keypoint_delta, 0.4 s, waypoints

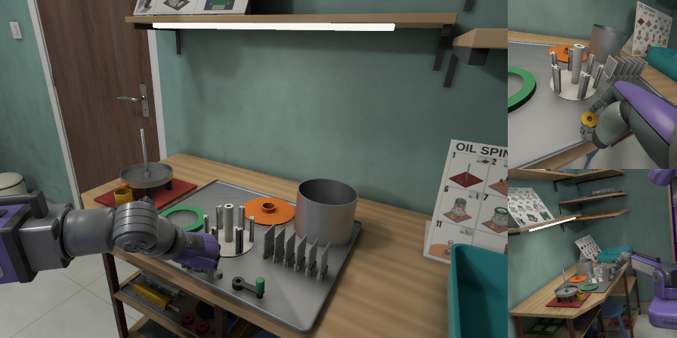R -109 466 546, -13 92 38, 95 0 31, 11, tips 16 26 122, 15 68 123, 6 35 85, -8 31 76, -18 32 69. Base. Camera 484, 1 39 92, 100 -3 0

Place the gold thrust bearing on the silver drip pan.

R500487500511501504490501497t500506500i500496500m501497494r500499495l502499495 B500500500
